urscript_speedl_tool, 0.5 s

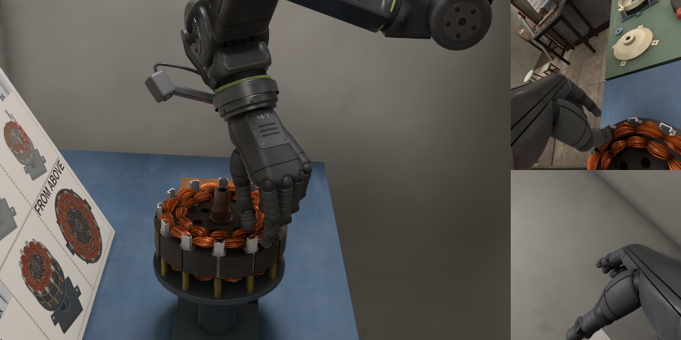R -156 183 996, -63 -12 -77, -77 -5 64, 81, tips 13 -10 103, 18 89 104, 3 90 105, -11 90 102, -24 88 86. L 24 389 623, -1 100 1, -55 -2 84, 11, tips 12 -23 104, 13 -56 105, 5 -38 60, -8 -33 53, -18 -34 47. Base. Camera 572, 3 46 89, 100 -6 0

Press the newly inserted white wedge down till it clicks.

speedl(in_tool([0.000, 0.000, 0.000, 0.00, 0.00, 0.00]), a=5) # right
rq_move(0) # right
set_thumb([0.000, 0.000, 0.000]) # right
set_index([0.000, 0.000, 0.000]) # right
set_middle([0.000, 0.000, 0.000]) # right
set_ring([0.000, 0.000, 0.000]) # right
set_little([0.000, 0.000, 0.000]) # right
speedl(in_tool([0.001, -0.012, 0.016, 0.00, 0.00, 0.00]), a=5) # left
rq_move(218) # left
set_thumb([0.000, 0.000, 0.000]) # left
set_index([0.000, 0.000, 0.000]) # left
set_middle([0.000, 0.002, 0.002]) # left
set_ring([0.000, -0.001, 0.003]) # left
set_little([0.002, 0.002, 0.005]) # left
set_base([0.000, 0.000, 0.000])
